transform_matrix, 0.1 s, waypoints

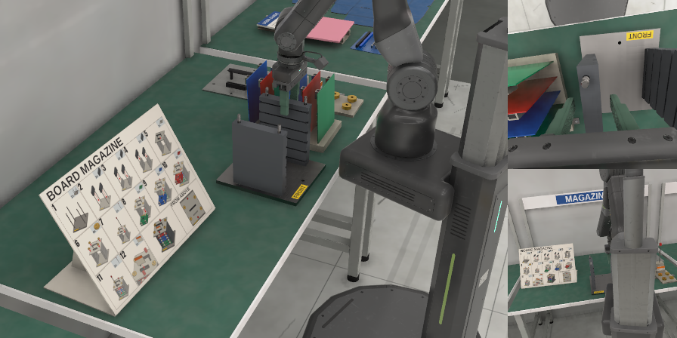R 353 96 980, 0 0 -100, -24 97 0, 50. Base. Camera -678 1440 1906, 54 -63 -55, -76 -65 0
matrix: -0.970 -0.242 0.004 0.353 -0.242 0.970 -0.001 0.096 -0.003 -0.002 -1.000 0.980; gripper: 0.050
base: 0.000 0.000 0.000

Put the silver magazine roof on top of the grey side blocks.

matrix: -0.970 -0.242 0.004 0.353 -0.242 0.970 -0.001 0.095 -0.003 -0.002 -1.000 0.995
